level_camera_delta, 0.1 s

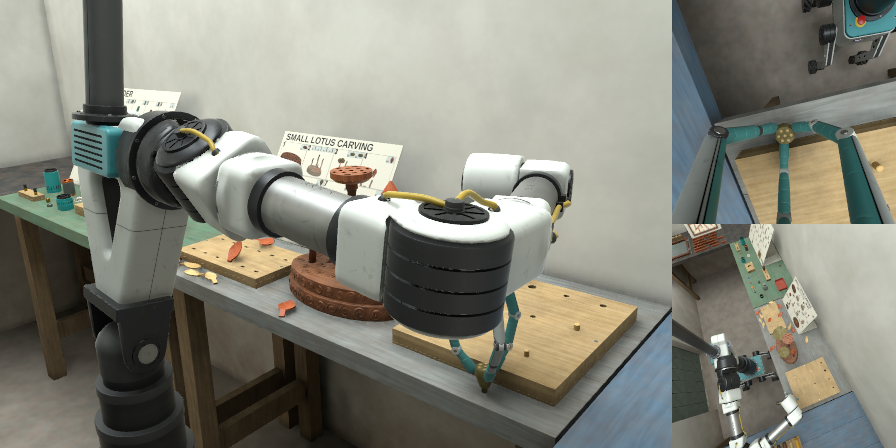R 207 501 808, 0 100 0, -6 0 100, 24, tips 0 -17 198, 16 10 199, -17 10 199. Base. Camera 543, -1 31 95, 100 4 0

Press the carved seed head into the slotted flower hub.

R500494500500500500485t500524491i469481485m532482485
